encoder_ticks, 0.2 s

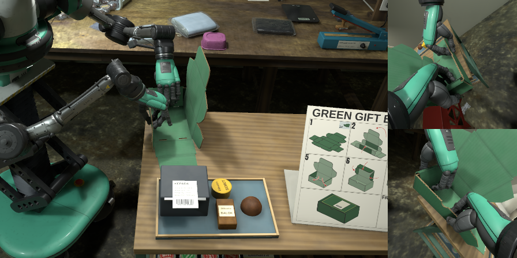R joints 52 16 -45 101 40 -82 6, 518 32 859, -2 -2 -100, 69 73 -2, 0, tips 17 37 123, 22 51 126, 4 47 122, -12 44 120, -27 88 110. L joints 35 41 -22 113 64 -81 -20, 487 155 849, 0 1 -100, -55 83 1, 35, tips 15 -22 124, 21 -70 124, 4 -73 125, -13 -70 121, -28 -72 109. Torso joints 204. Base. Camera 976 -828 1639, -27 72 -64, 92 39 6
2643,2229,1541,3195,2504,1111,2121,0,17,37,123,22,51,126,4,47,122,-12,44,120,-27,88,110,2443,2511,1798,3334,2775,1128,1823,35,15,-22,124,21,-70,124,4,-73,125,-13,-70,121,-28,-72,109,204,0,0,2048

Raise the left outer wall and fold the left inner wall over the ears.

2636,2229,1535,3185,2502,1118,2117,0,19,66,108,19,30,116,4,44,120,-11,43,120,-27,89,110,2433,2516,1802,3331,2778,1137,1813,16,16,-34,122,21,-65,124,4,-71,124,-13,-68,121,-28,-71,109,203,0,0,2048
